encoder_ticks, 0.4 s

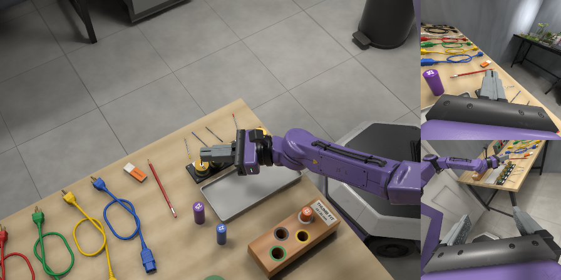R joints 125 71 62 127 135 48 -53, 415 -82 209, 6 87 -50, 95 -20 -23, 94. L joints 95 78 62 108 -27 38 101, 642 394 85, 98 3 -21, 3 -100 0, 2. Torso joints 627. Camera 533 997 1061, 9 -55 -83, -99 -12 -3
3472,2854,2749,3489,3580,2598,1450,94,3130,2930,2758,3277,1737,2486,3203,2,627

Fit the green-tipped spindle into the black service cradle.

3472,2854,2749,3489,3580,2598,1450,94,3114,2922,2757,3267,1706,2492,3229,0,627
